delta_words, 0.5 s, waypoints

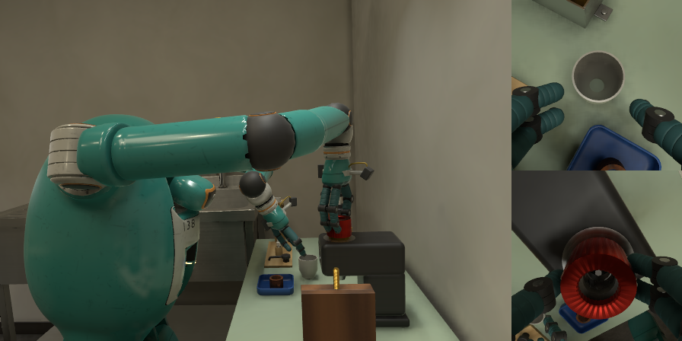R 178 234 853, 0 100 0, -60 0 -80, 46, tips 0 -32 145, 12 32 146, -12 32 146. L 96 362 1068, 49 85 19, 36 0 -93, 53, tips 0 36 145, 12 -34 146, -12 -35 147. Base. Camera 460, -1 12 99, 100 6 0

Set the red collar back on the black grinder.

R down 2 cw 62 close 14t500535486i500471491m500471491 L right 0 open 1t500500500i500499501m500499500 B500499500
